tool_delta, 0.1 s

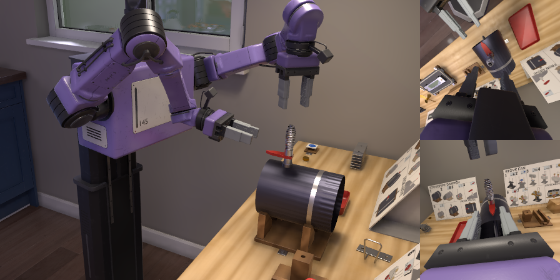R 123 420 1088, 90 17 -40, -41 0 -91, 43. L 220 309 1040, 0 100 0, 94 0 34, 52. Base. Camera 686, 1 37 93, 100 -3 0

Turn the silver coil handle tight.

done
